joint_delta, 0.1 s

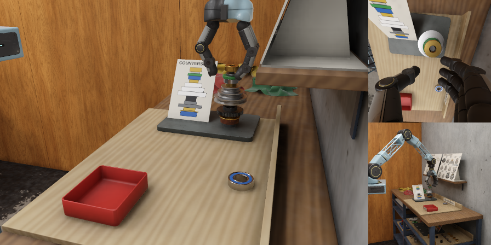R joints -33 43 -2 88 3 49 20, 697 399 204, 0 1 -100, 98 17 0, 47, tips 0 -36 176, 30 34 178, 0 34 178, -30 34 178. Torso joints 649. Camera 959 -362 373, -42 83 -37, 89 45 -2

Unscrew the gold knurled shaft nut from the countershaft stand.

R474497497505496495525499t500500500i500500500m500500500r500499500
